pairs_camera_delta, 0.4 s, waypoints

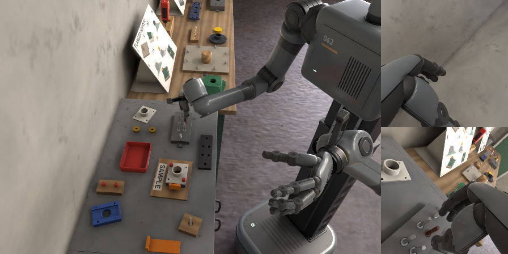R -22 -65 1327, -1 70 72, -18 -71 68, 36, tips 17 20 124, 26 73 125, 6 73 124, -13 40 66. L 165 97 656, -100 1 7, 5 -61 79, 96, tips 17 13 122, 29 -106 123, 6 -107 125, -18 -107 121. Base. Camera 1890, 1 -70 -71

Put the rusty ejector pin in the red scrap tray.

R: position x=+0 y=+3 z=+3 rotation rx=+0.1 ry=-0.3 rz=-0.1 grip=-15 thumb thumb_x=+0 thumb_y=+8 thumb_z=+0 index index_x=+0 index_y=-8 index_z=+0 middle middle_x=+0 middle_y=-8 middle_z=+0 ring ring_x=+0 ring_y=+0 ring_z=-1 | L: position x=+0 y=+0 z=+1 | base forward=+0 left=+0 turn_left=+0.0
